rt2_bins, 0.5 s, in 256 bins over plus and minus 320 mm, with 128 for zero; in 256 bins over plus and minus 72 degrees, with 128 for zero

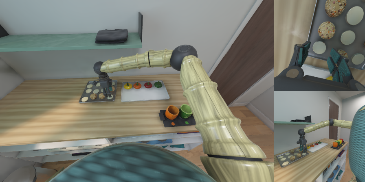R 602 345 886, 1 0 -100, 96 26 0, 64. Base. Head 11 45. Camera 130 15 1437, 69 13 -71, 19 -98 0

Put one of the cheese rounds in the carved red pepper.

0 128 128 115 128 128 128 109 128 128 128 128 128
